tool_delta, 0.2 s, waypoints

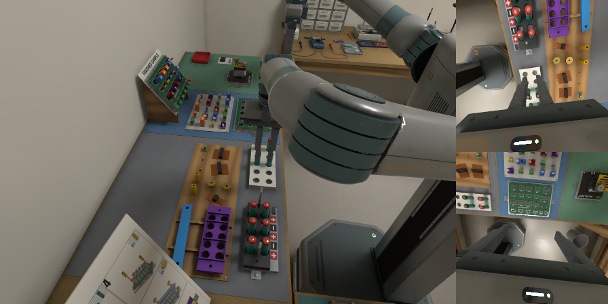R 222 402 995, 0 100 0, 18 0 98, 128. L 117 540 590, 0 100 -1, -99 0 11, 24. Base. Camera 669, 2 67 75, 100 -3 0

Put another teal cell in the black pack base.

R500500500 L434507515500499500500 B500500500
